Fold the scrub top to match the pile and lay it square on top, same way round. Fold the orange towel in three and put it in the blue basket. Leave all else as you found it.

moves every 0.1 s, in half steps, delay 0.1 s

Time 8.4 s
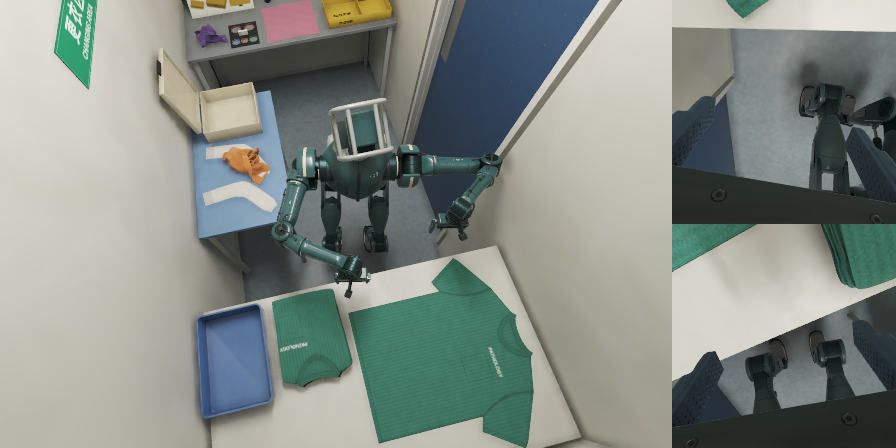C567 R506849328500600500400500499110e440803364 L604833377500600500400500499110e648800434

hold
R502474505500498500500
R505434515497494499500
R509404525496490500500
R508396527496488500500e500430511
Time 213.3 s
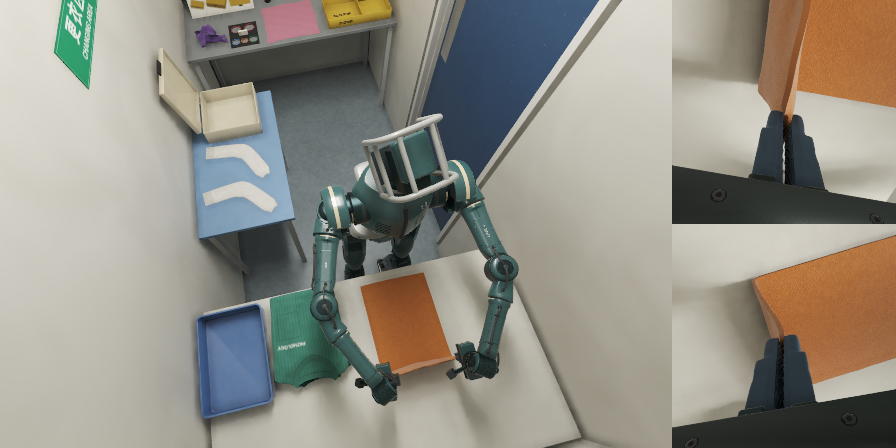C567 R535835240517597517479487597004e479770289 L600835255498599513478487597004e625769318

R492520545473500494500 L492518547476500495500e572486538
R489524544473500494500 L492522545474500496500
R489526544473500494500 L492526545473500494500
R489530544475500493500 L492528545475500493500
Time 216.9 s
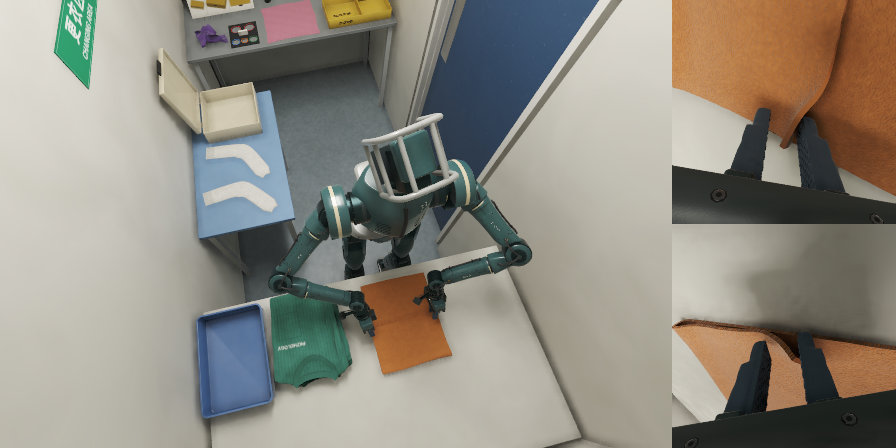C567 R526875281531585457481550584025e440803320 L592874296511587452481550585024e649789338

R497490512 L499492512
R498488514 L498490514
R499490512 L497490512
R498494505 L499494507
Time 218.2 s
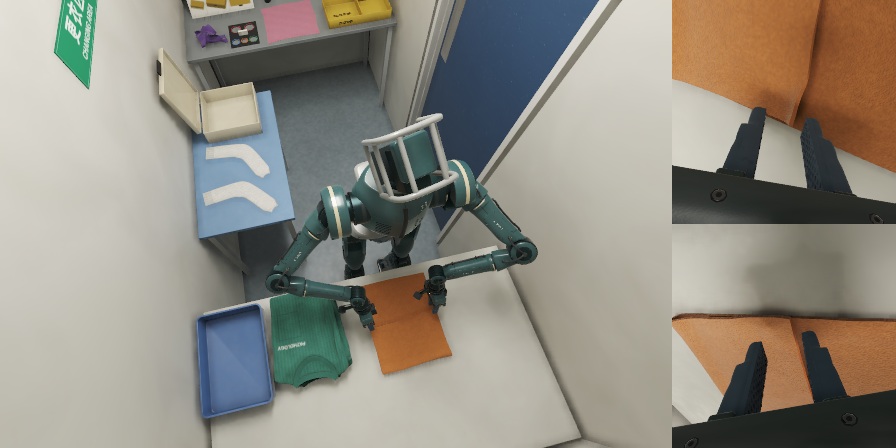C567 R525868288527589464480542588031e438800320 L591867303509591459480542589031e652784338

R495478563522504514500 L490478561524500505500
R495482572521504517500 L487482569524500505500
R492488580521504517500 L486486576522500506500
R490492581519504518500e519510489 L487492580522500506500e507496506
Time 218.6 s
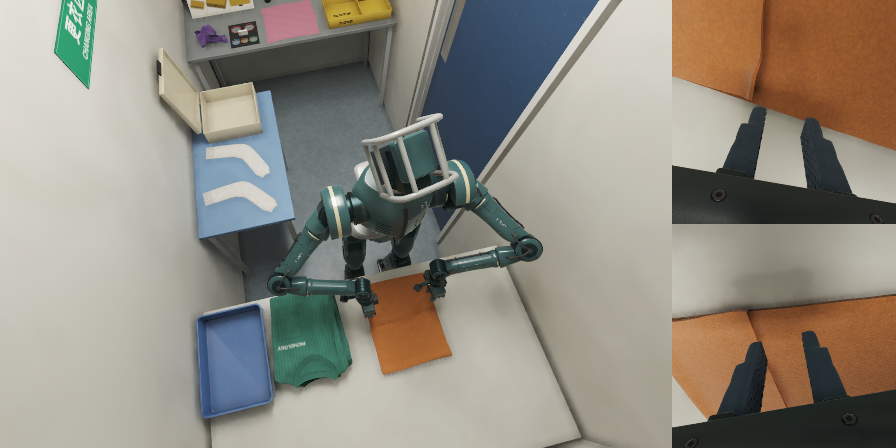C567 R524863301516596477479526594031e440800318 L589862316506597475479526594031e654781340

R487502580515504515500 L485502581519500505500
R487510576512502512500 L486510576514500502500
R486522576511502510500 L484520577512500503500
R486528572511500510500 L486526572512500503500
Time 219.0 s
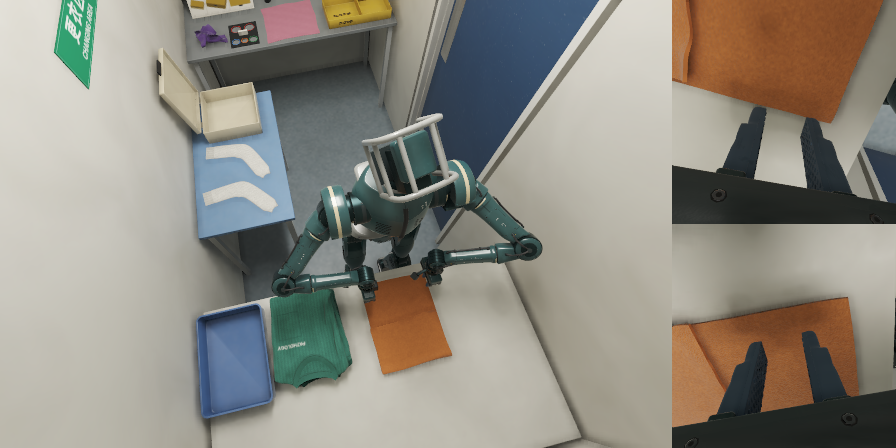C567 R521864318506599487479514597031e443803317 L586863332503599487478514597031e655782341

R492522547 L491520548
hold
hold
hold
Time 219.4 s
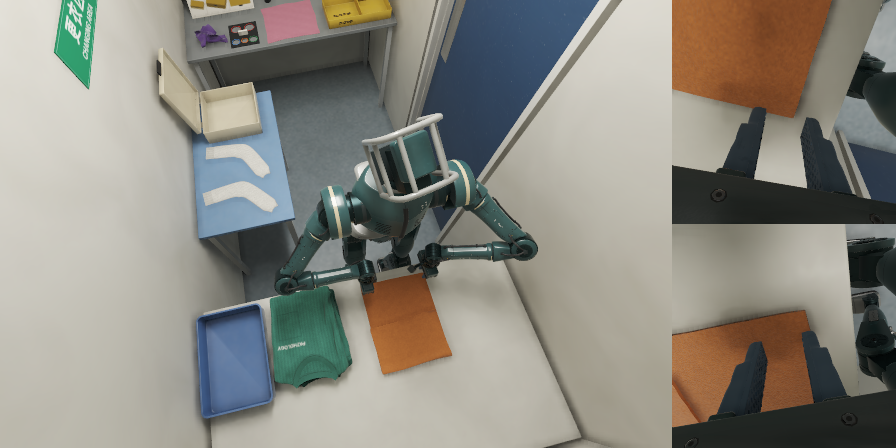C567 R520867326502600491478509597031e444806319 L585866340502600491478509597031e654787343

hold
R501512506 L503512501
R500524511 L503524501
R501530513 L503530503
R500530511 L503530501
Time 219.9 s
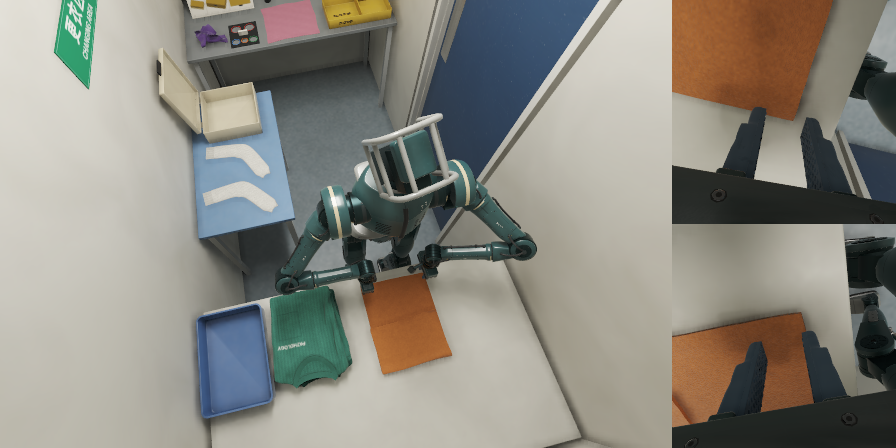C567 R520870327502600491478509597031e445807320 L585869340502600491478509597031e654788343

R501530508 L501530502
R502530504 L500530500
R501530502 L500530500e492510497
R500528500 L502528499
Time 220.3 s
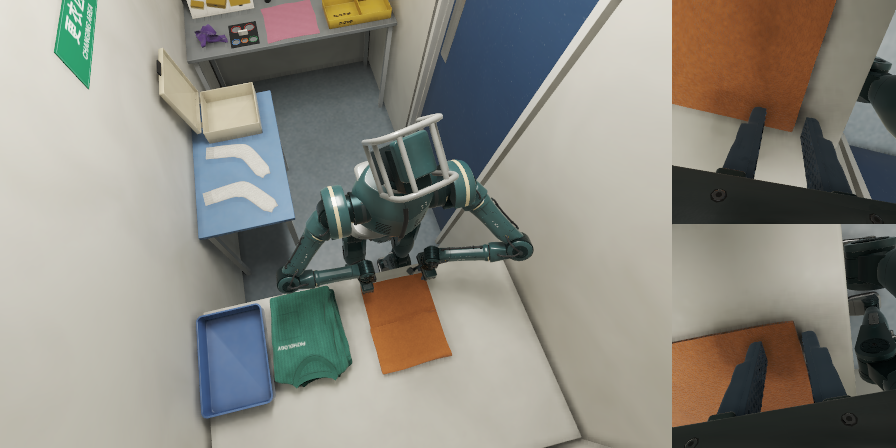C567 R520877328502600491478509597031e445810322 L585876340502600491478509597031e653792344

R500518500 L500518500
hold
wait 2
R500502500 L502502499
R500504500502500499495 L502504499502500499495
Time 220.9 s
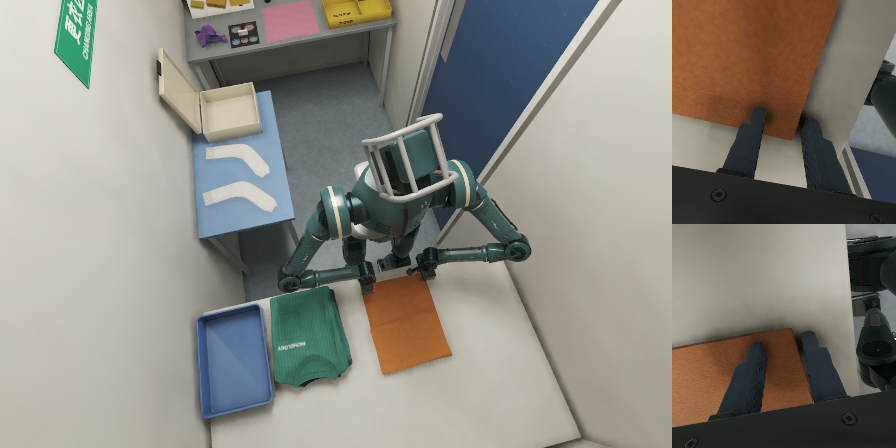C567 R520880328502600491478509597031e446811323 L585879341502600491478509597031e652793344

hold
R499502498500500500497 L499502498500500500500
hold
hold
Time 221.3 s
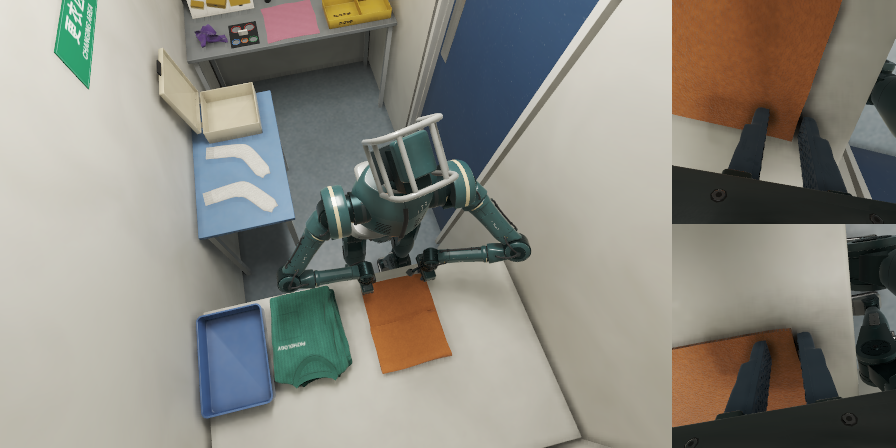C567 R520880328503600491478509597024e446811323 L585879340502600491478509597026e652793344

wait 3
R499502498501502502503
hold
hold
R499502498500500500497
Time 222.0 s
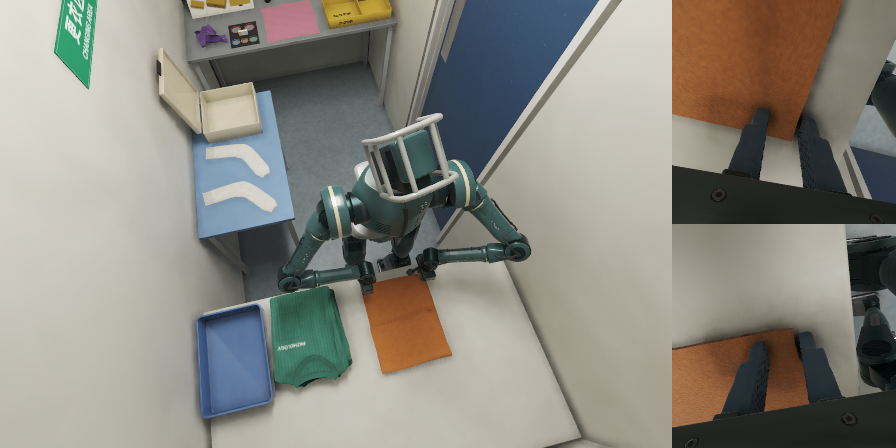C567 R520880328502600491479509597027e446811322 L585879340502600491478509597026e652793344

hold
hold
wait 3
R498502501500500500503
hold
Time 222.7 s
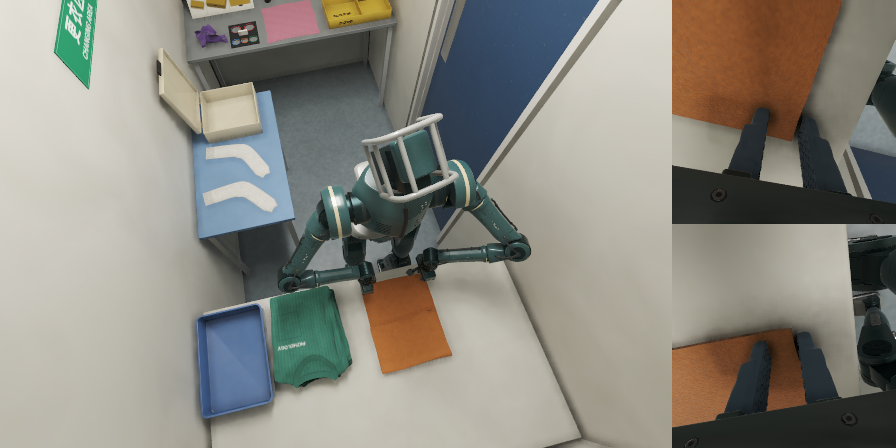C567 R520880328502600491479509597024e446811322 L585879340502600491478509597026e652793344

hold
R500502500501500502497
hold
hold
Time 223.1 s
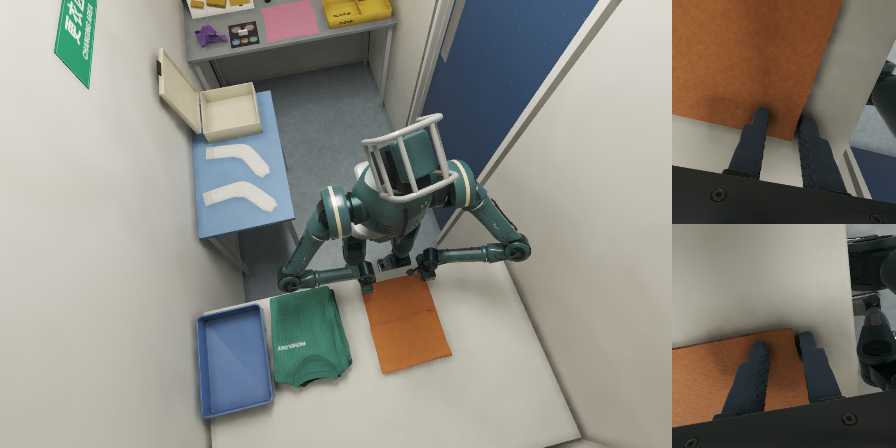C567 R520880328502600491478509597025e446811322 L585879340502600491478509597026e652793344

hold
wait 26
R500502500502500499497 L500502500500500500494
hold
R499502498500500500500
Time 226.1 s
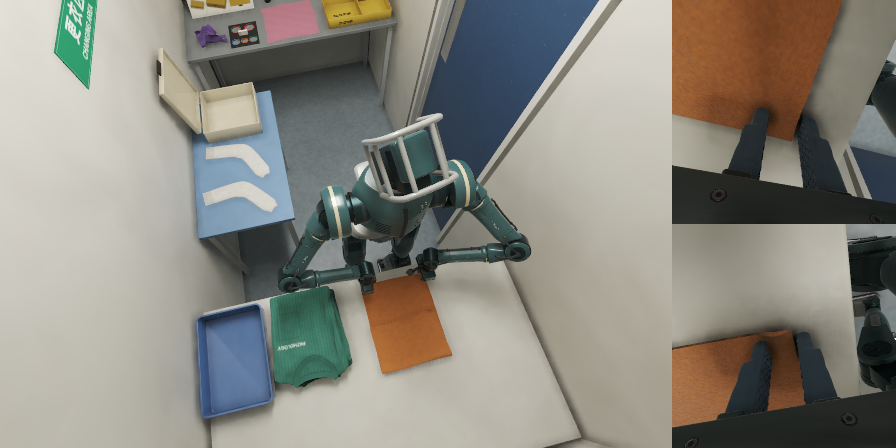C567 R520880328502600491478509597022e446811322 L585879340502600491478509597025e652793344

hold
hold
R498504501500500500495 L500502500500500500496
hold
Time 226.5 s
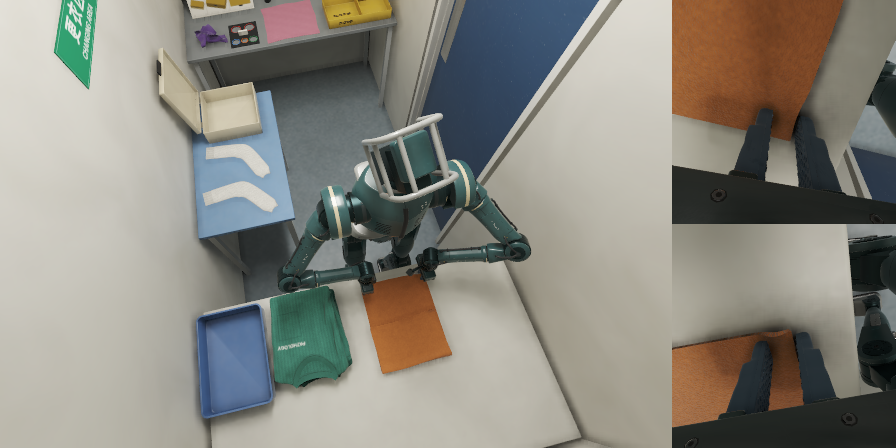C567 R520880328502600491478509597019e446811322 L585879340502600491478509597018e652793344

hold
hold
R500502500501500502495 L501502497502500499495
hold
R499504498 L501502497500500500500
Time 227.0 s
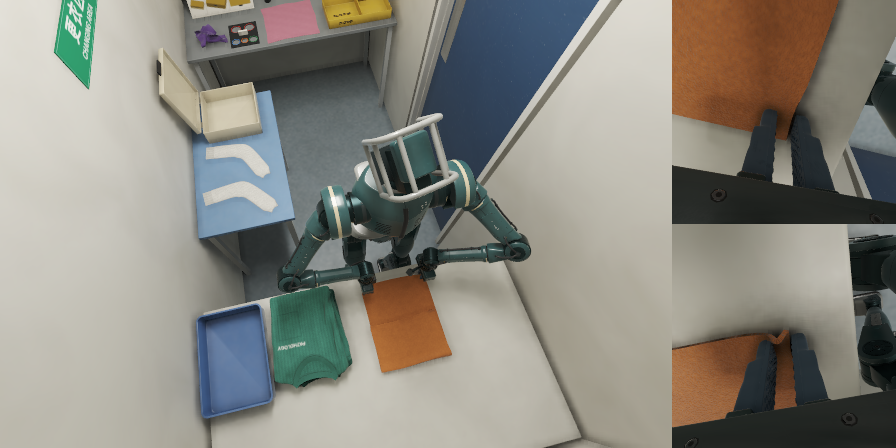C567 R521880328502600491478509597014e446811322 L585879340502600491478509597013e652793344

hold
R497504499502500499493 L502504499500500500493
R497504499500500500493 L502504499500500500493
L502504499
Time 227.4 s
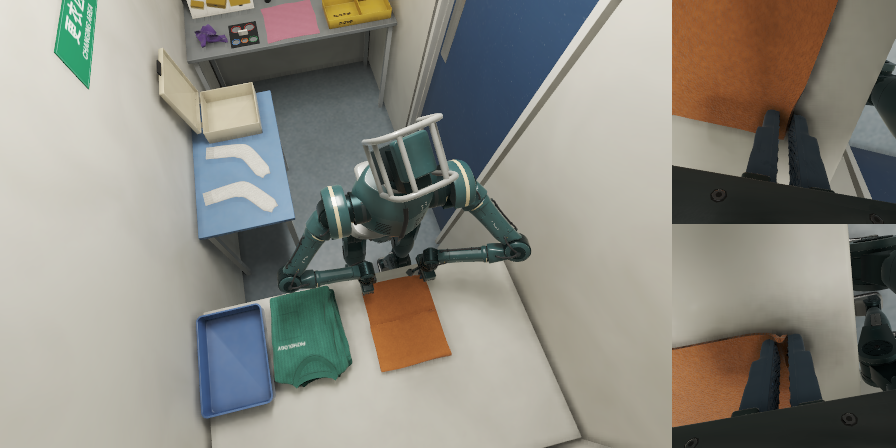C567 R521880328502600491478509597006e446811322 L585879340502600491479509597008e652793344

R498504501
hold
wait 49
R498494496 L503494497
R499484494 L504484494
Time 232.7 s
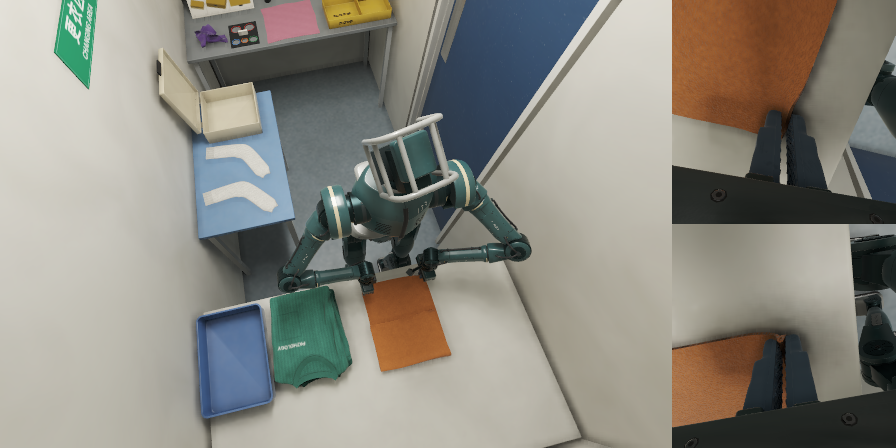C567 R521880328502600491478510597006e446811322 L585879340501600491479509597007e652793344

R500478491 L503478492
R502476490503500501500 L501476493502500499495
R501476488 L502476490
R502476486 L502476486
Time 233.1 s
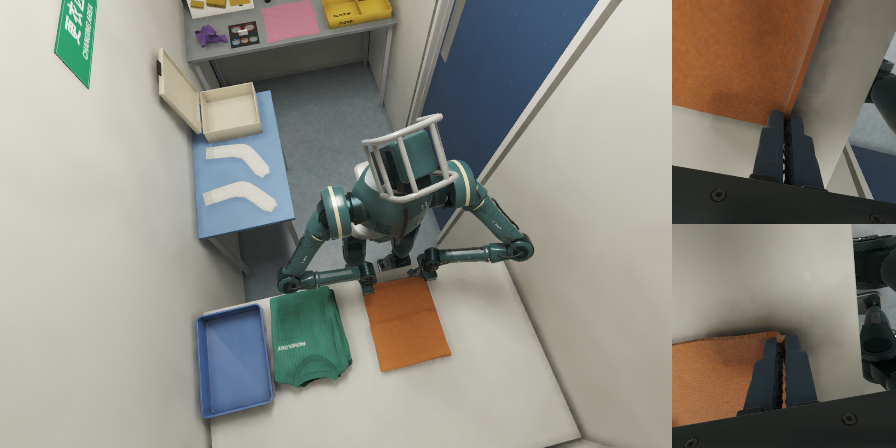C567 R521876326502600492478509597005e446809321 L586875339502600492479509597003e653790343

R503478483502500499500 L503478483503500501500
R502480484503500501500 L503480483
R501488488 L504488489
hold
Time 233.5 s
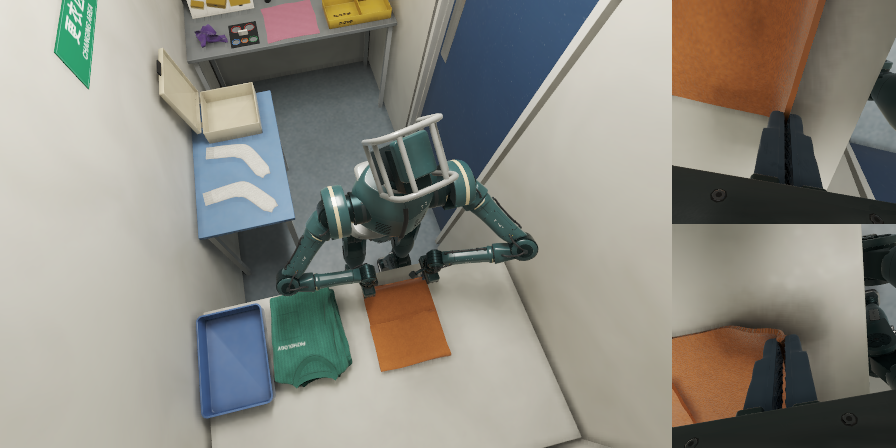C567 R521871323502600493478507597005e446807319 L586870336502600493478507597002e655786343

R500500500
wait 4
R501502502
hold
hold
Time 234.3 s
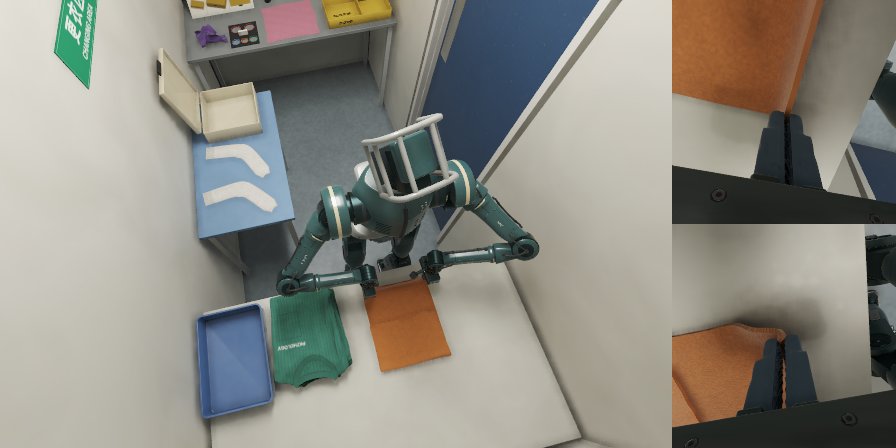C567 R522870323502600493478507597005e446807318 L587869335501600493478507597002e655786343

hold
R502482484 L503482483
R506462469503500501500 L507462466503500501500
R509454457 L510452458
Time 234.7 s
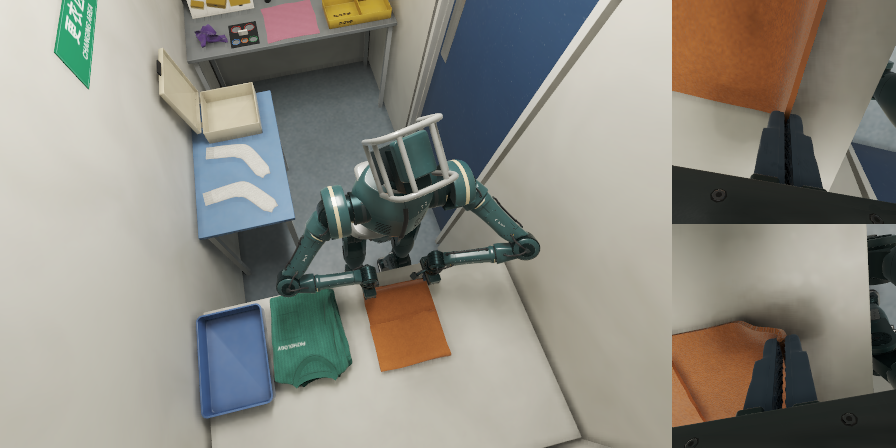C567 R522868321502600493478507597005e446807318 L587867333501600493478507597002e655785342

R510456458503500501500 L510456458504500500500
R509456457503500501500 L510456458
R509458457504500500500 L509458457e506460493
R510460454504500500500 L509458457504500500500
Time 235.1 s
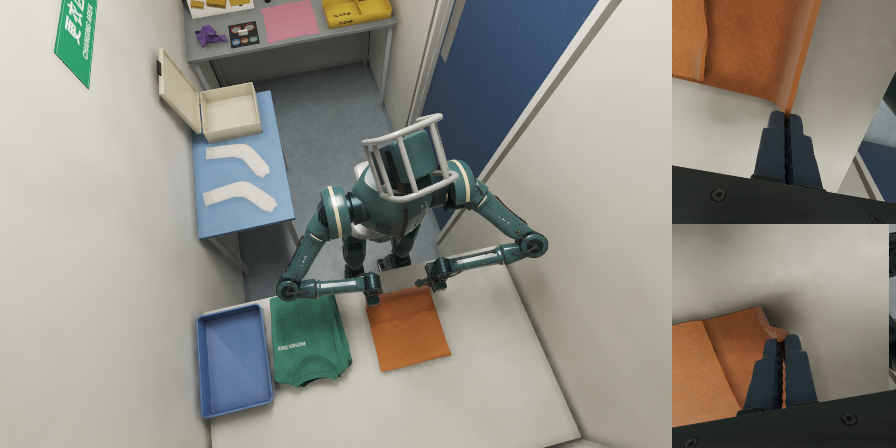C567 R524859312501600496478504597005e448802313 L589857325501600495478505598002e657777341

R510460454504500500500 L510460454
R510458454505500502500 L510458454507500501500
R510456454505500502500 L510456454507500501500
R509458452505500502500 L512458453507500501500
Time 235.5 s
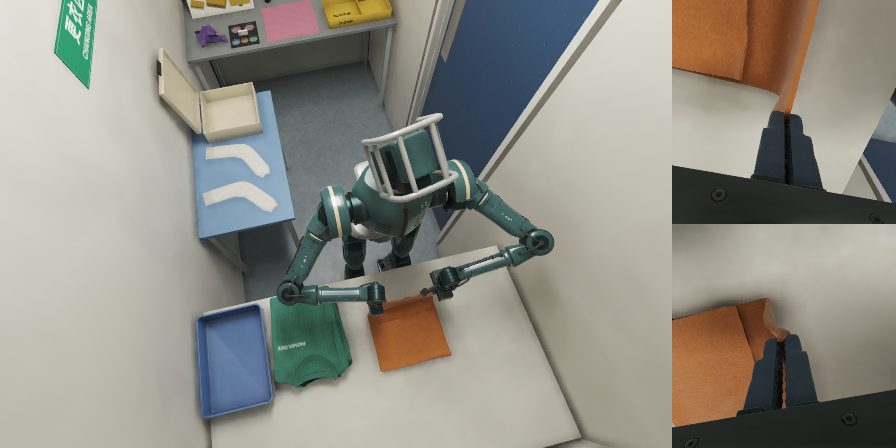C567 R526850302500600499478501598005e450798308 L591848315500600500478500598002e657770340

R509464450507500501500 L511462451507500501500
R510472449507500501500 L511472451507500501500
R510482449507500501500 L511482451507500501500
R511494447507500501500 L512494449506500499500
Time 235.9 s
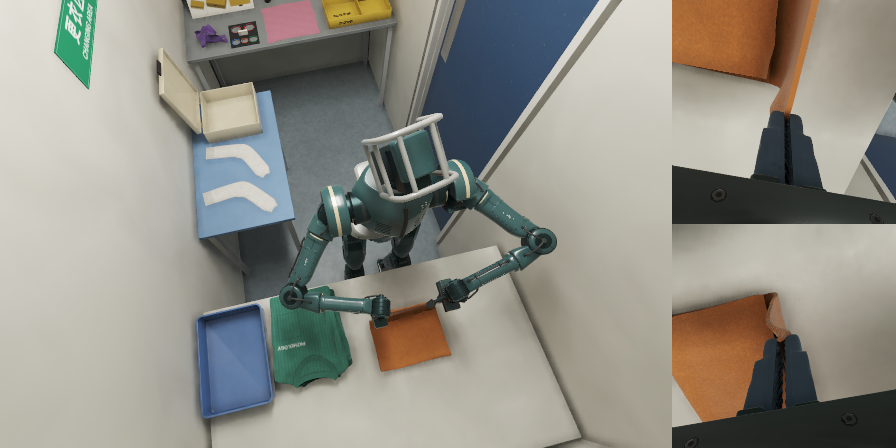C567 R528843292500600504478496598005e454794304 L593841305499600505478495598002e657766339

R511504447508500503500 L513504446507500501500
R511514445508500503500 L513514444507500501500e477506477
R511518445507500501500 L514520442507500501500e474510476
R512522442507500501500 L512524442507500501500e472512475
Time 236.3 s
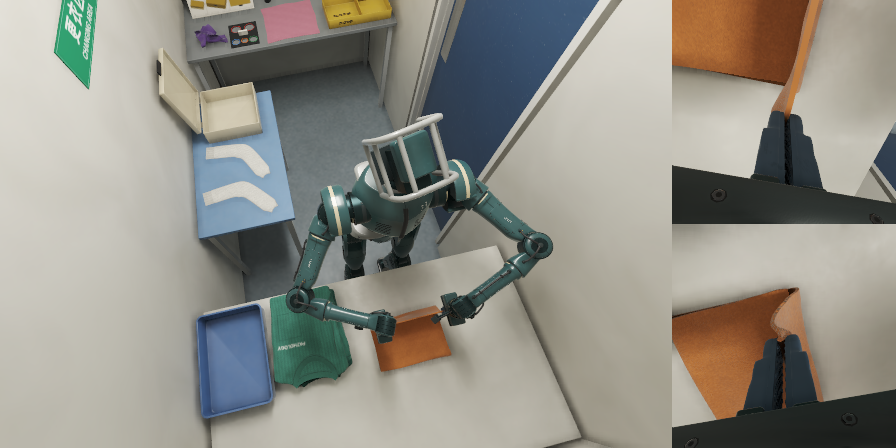C567 R531844281498599510478490597005e460793301 L595842294498600510478490597002e653766335

R511524445505500502500 L513526444507500501500
R510528448505500502500 L513528446505500502500
R510528449505500502500 L512528449505500502500
R511532451505500502500 L509532452504500500500
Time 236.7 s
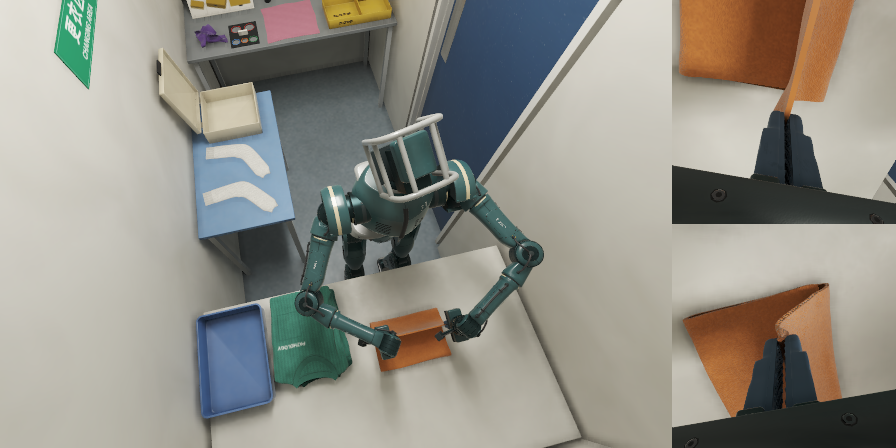C567 R533850269497599515479485596005e467793298 L598848282496599515479485596002e646770330

R509536452504500500500 L510538454504500500500
R508540455504500500500 L511542456504500500500
R507544457503500501500 L510546458504500500500
R507546462503500501500 L509548461504500498500
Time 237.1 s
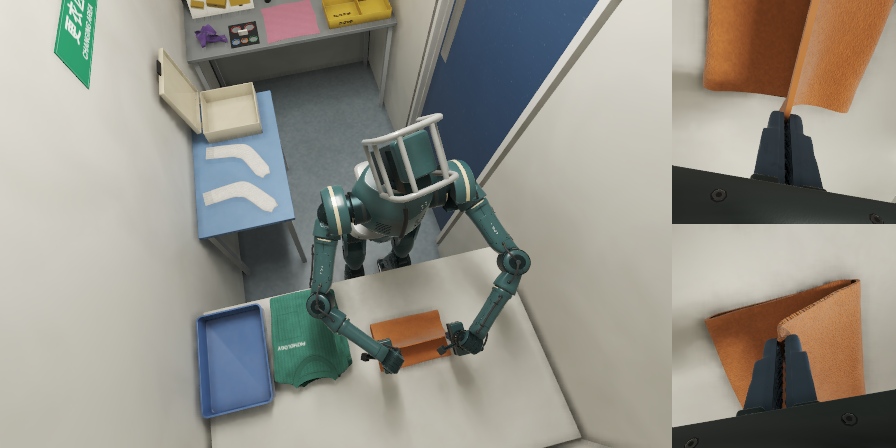C567 R535857259496598519479481596005e477794296 L600855273496598519479481596002e638776325

R507548466503500501500 L509550465502500499500
R507552471 L509552470
R506552473 L507552475500500500500
R503534483 L504534485
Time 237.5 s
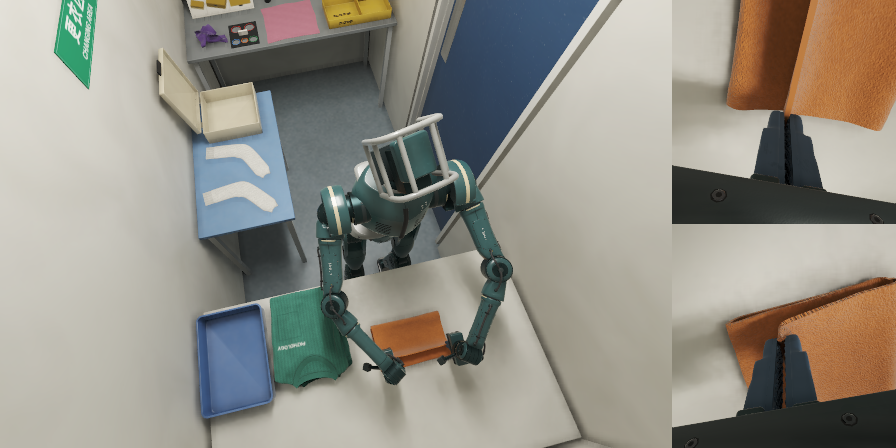C567 R536868253495598521479479595005e489795296 L602866266495598520479479596002e626784322

hold
L502500499
R498500501
hold
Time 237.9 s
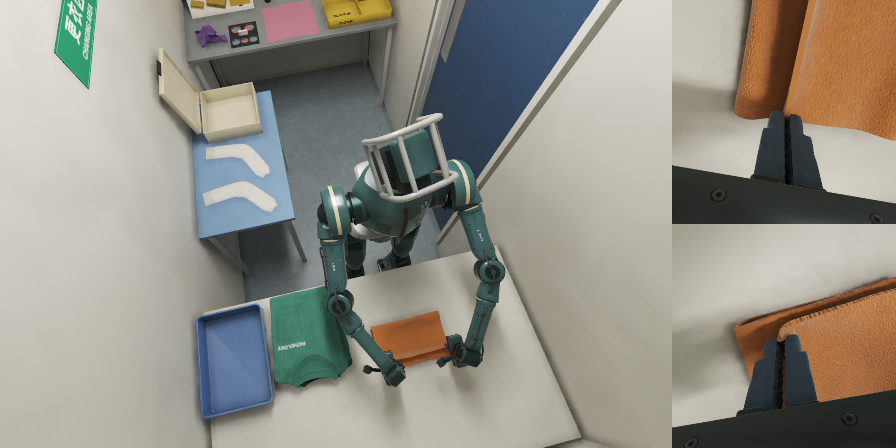C567 R537870251496598520479479595005e494795297 L602869264496598520479480596002e621787321

L500500500
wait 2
R500504496497500499500 L500504496499500498500
R502510490495500498500 L502510490495500498500
R502514486493500499500 L503516488493500499500
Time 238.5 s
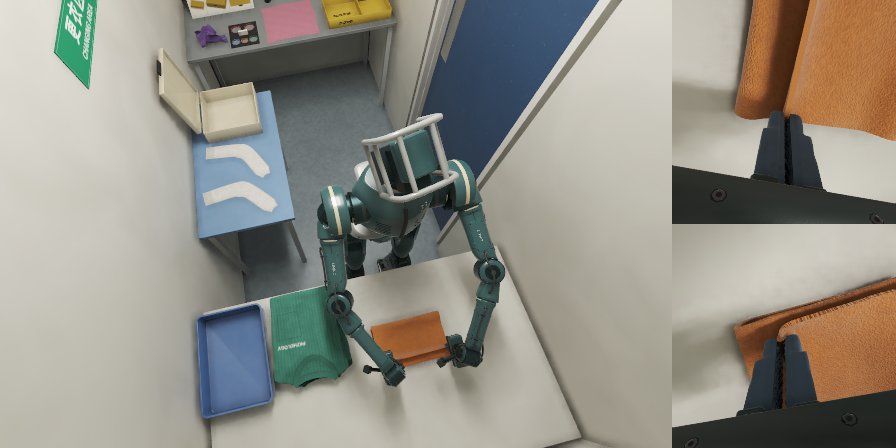C567 R537871251496598519479480596005e494796297 L602869264496598520479480596002e621787321

R504514485493500499509 L505516487493500499512
R503508488 L503510488
R501504493498500501512 L501504493500500500512
R502498495500500500500 L498500495500500500500
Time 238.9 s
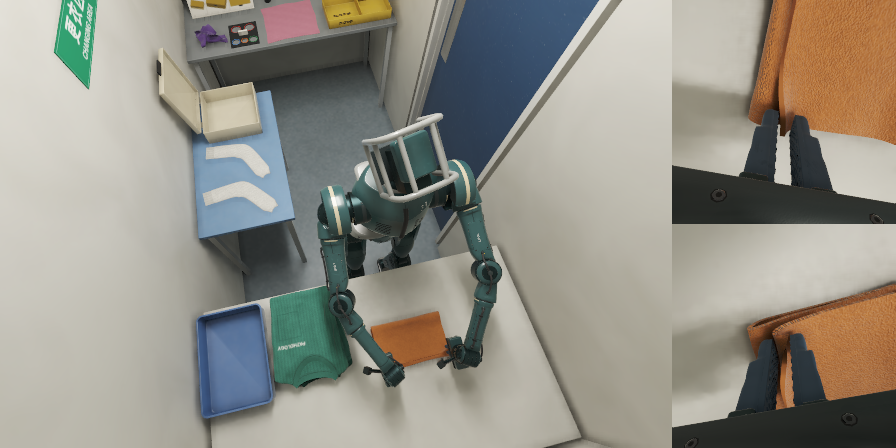C567 R537873248497599515479484596014e496796297 L603872261497599515479484596014e619788321

R502496495500500500504 L500496496500500500504
R503492492 L501492493
R503488492 L502488490
R501490493 L501490493
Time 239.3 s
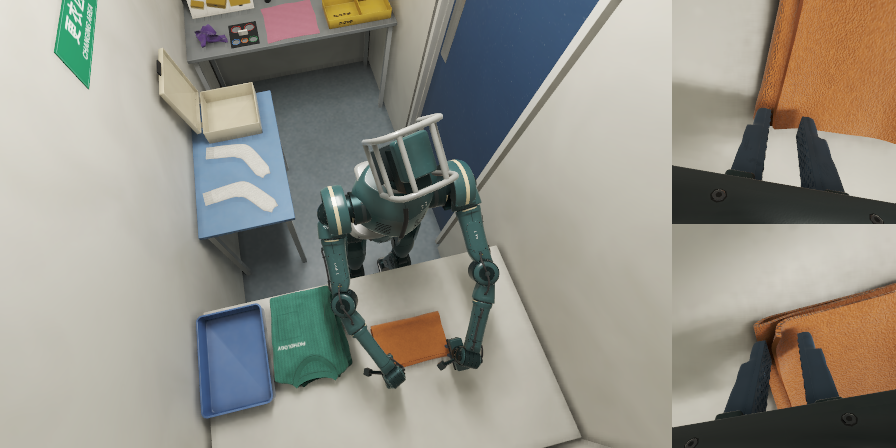C567 R537873247497599515479484596025e498795297 L603871260497599516479484596023e617788320

hold
R500500500 L500500500
hold
R500498500500500500503 L500500500
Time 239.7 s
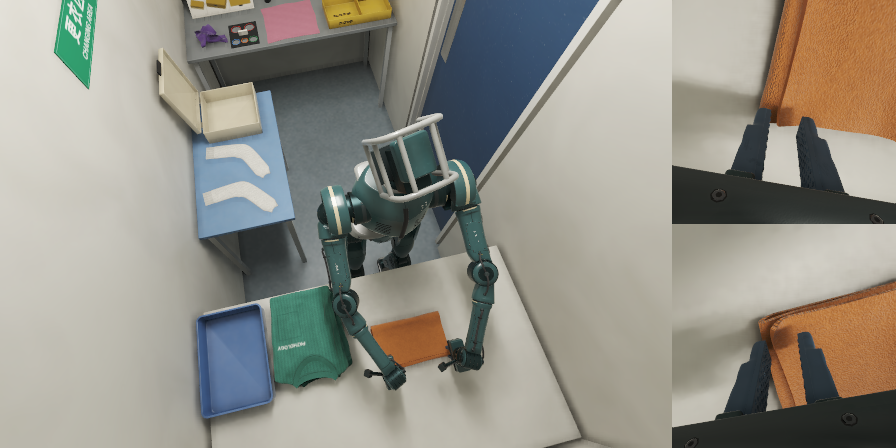C567 R538871246497599515479484596025e499794297 L603870259497599516479484596023e616788320

R498484496492498497500 L503482497492500497500e539476505
R500462496482496495500 L507460495483500497500e577454510
R499454498481490495500 L508446499479500496500
R500462504487480495500 L506450504487500499500
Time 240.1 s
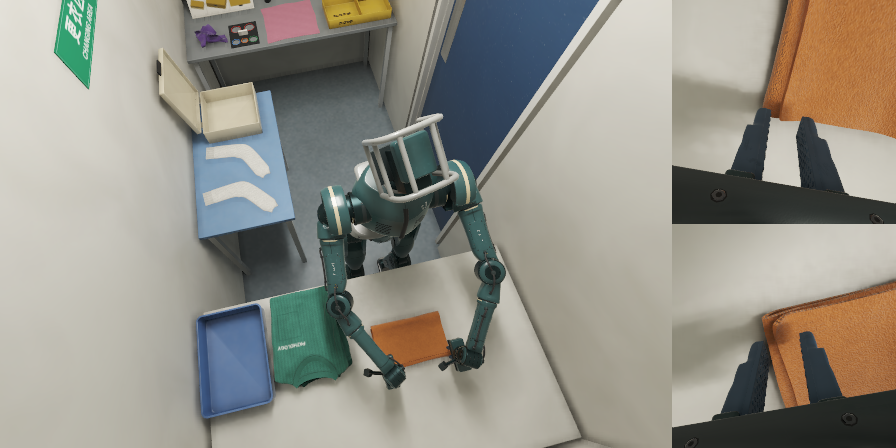C567 R538868245498600510477490597028e491794296 L604866259498599510479490597023e623783320

R499474507493470494506 L506456504492500501500
R497480508496466495500 L509460505
R498482510496464495503 L508464508496500502500
R497484512496464495500 L507466510496500502500
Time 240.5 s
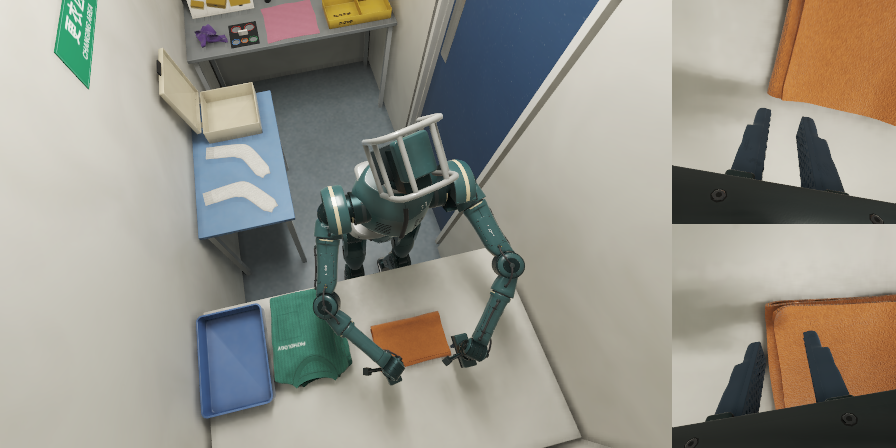C567 R537861247501600502459498591034e482793295 L605856260498600502479498598023e634776323

R496488515497464497504 L507470512495500502500
R496490515497464497500 L507472512495500502500
R498492516498464495503 L507474512496500502500
R496494515498466495500 L507472512496500502500
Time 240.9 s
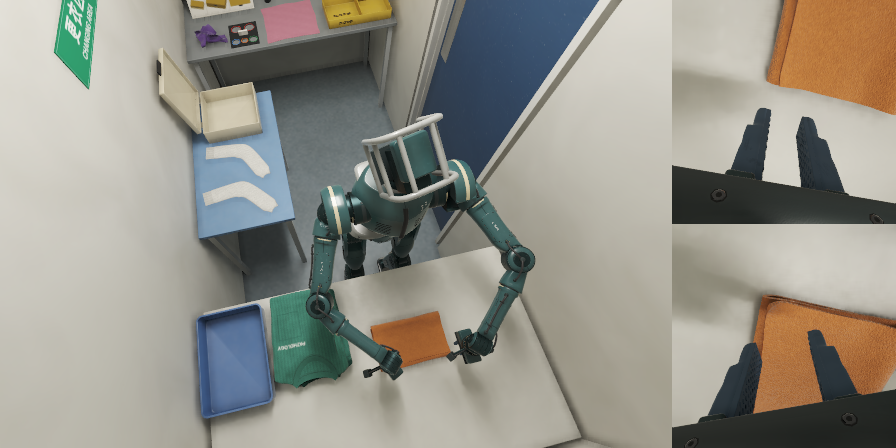C567 R537859250503600499437502577041e476792295 L607850262497600498478501598023e641772326

R496496515496466495503 L507470512496500502500
R498498514497464497500 L506470513496500502500e525476517
R498500516498464496500 L506468513497500503500
R498500516498466496500 L506468513497500503500
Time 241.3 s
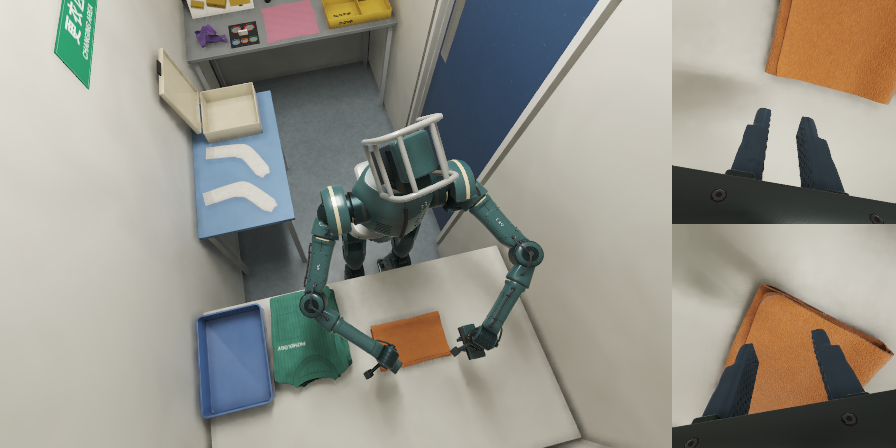C567 R536858253507600498419507559047e471791296 L608844265496600495478504598023e646768329

R498500516498466495505 L506468513497500503500
R498502514498464495500 L504468514497500503500
R498502516500464496503 L504468514497500503500
R498504516498464496500 L504468514
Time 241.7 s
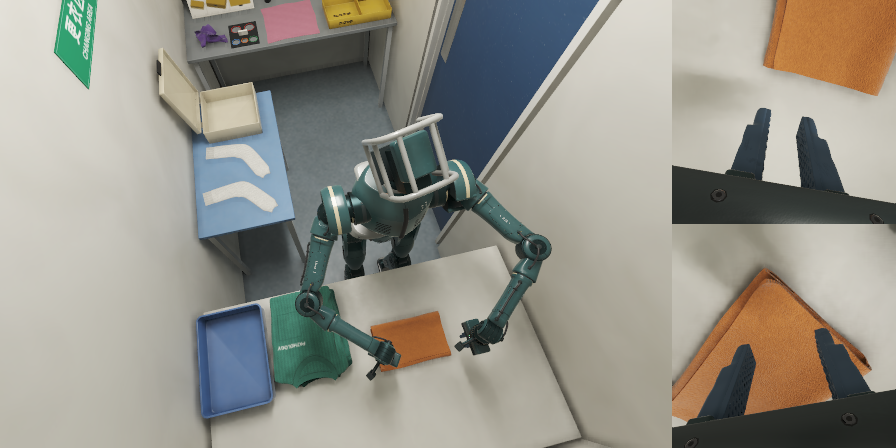C567 R536858256511599498407510536052e467791297 L609837267494600493478505597023e651765333

R500504515498464496500 L505470515499500503500
R498506516498466496500 L505470515497500503500
R498506516499466494505 L505468515497502503500
R499508518499464494500 L505468515497502503500
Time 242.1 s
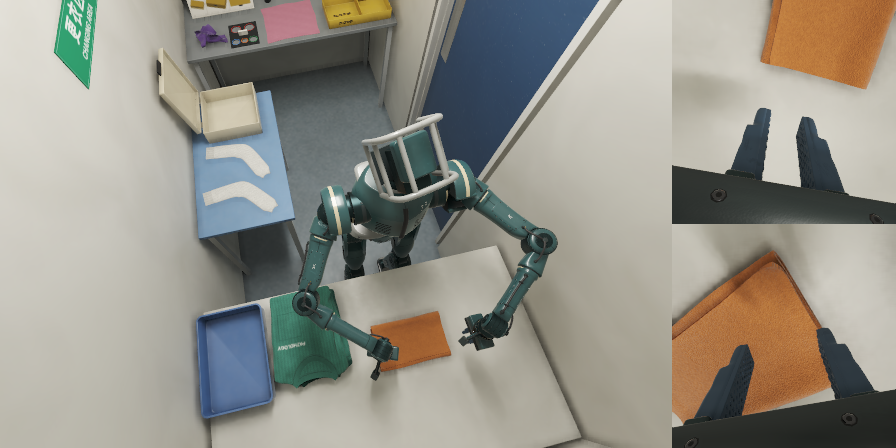C567 R536859259513599500402513511055e465791298 L610831270492599491478507597023e655762337

R499510518498464496503 L503470516497500503500e518482521
R499512518498464496500 L505470515497500503500e514478518
R498510514498470496500 L504474514e511484515
R498508510 L501486508
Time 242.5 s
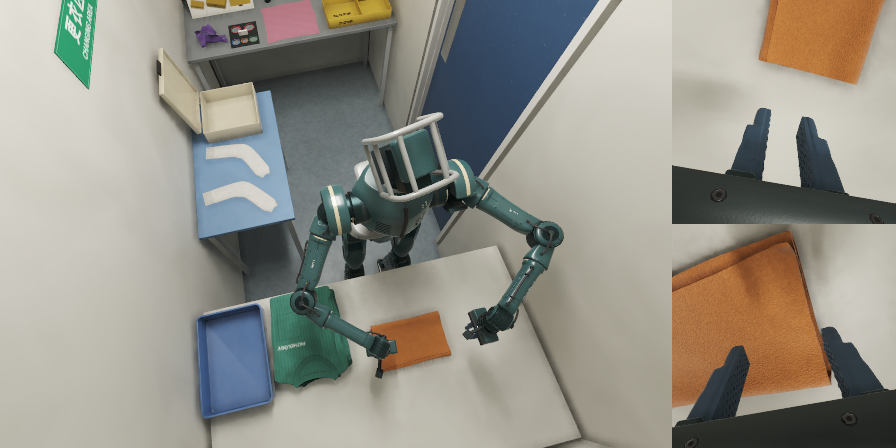C567 R535860263516599503402516486063e463791299 L611824274489599489479509597023e659758341

hold
R502498499500500500500
hold
hold
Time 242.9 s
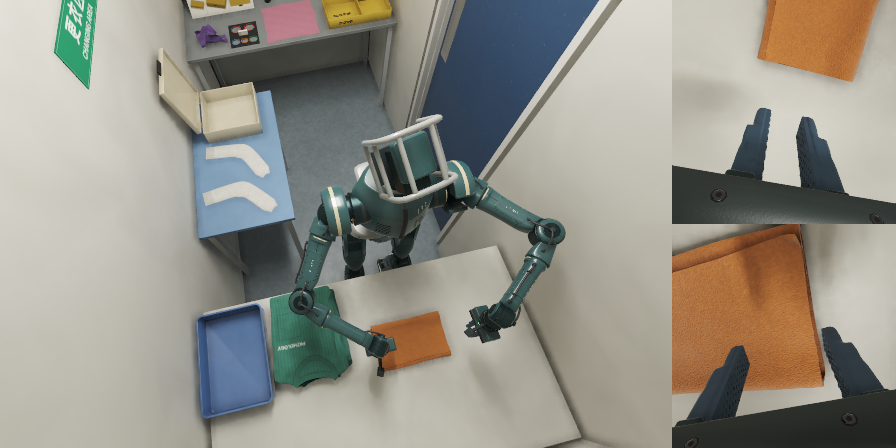C567 R535861264517598504404517479063e462793299 L611822275489599489479509597023e659758342

hold
R501514502
R502528504
R502536504
R501534502
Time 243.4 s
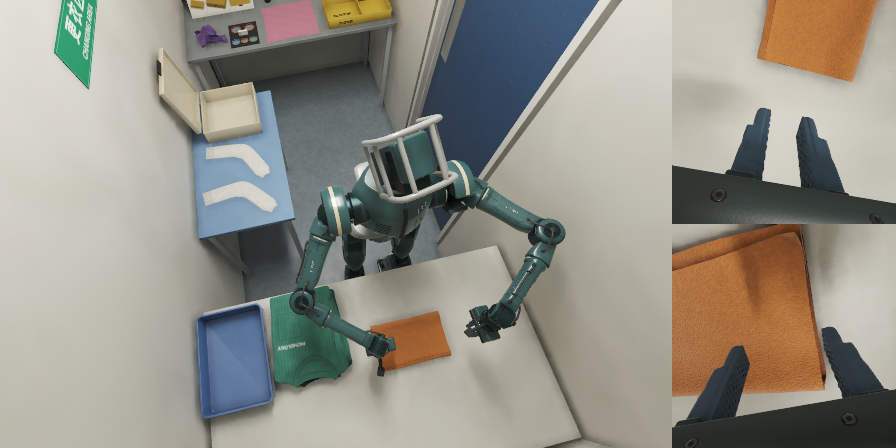C567 R535864265517599504404517479063e462794300 L611822275489599489479509597023e659758342

R501534502
R501534502
R501534502
R500536500
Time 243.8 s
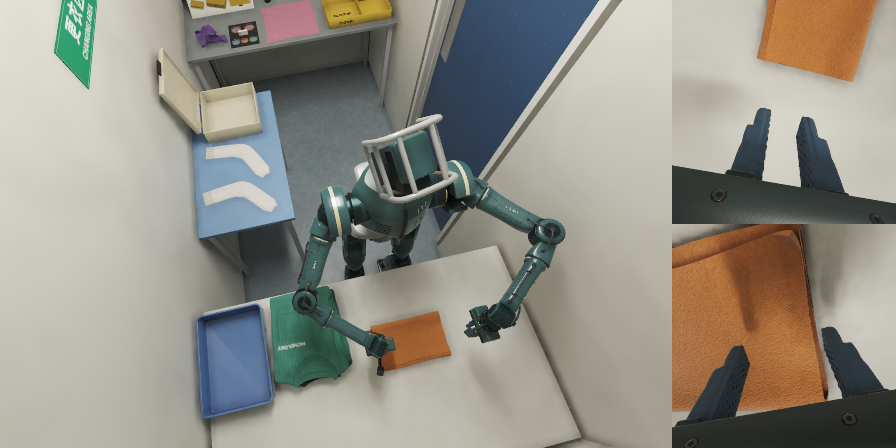C567 R536871265517598504404517479063e464797300 L611822275489599489479509597023e659758342

R500534500
R500532500
R501520502
hold
